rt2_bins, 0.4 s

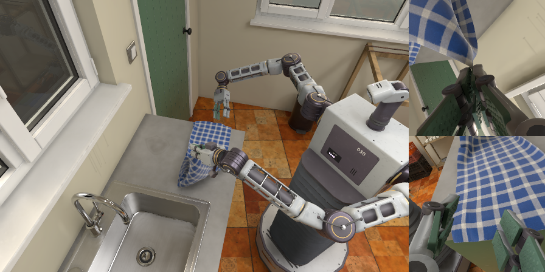R 285 -652 971, 49 72 -49, 47 -69 -55, 56. L 636 -344 1204, 23 -84 -49, 96 12 24, 2. Camera 974 276 2090, -35 -56 -75, -85 52 1

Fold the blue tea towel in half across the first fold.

0 109 121 121 173 151 107 127 128 128 128 128 128 128 255
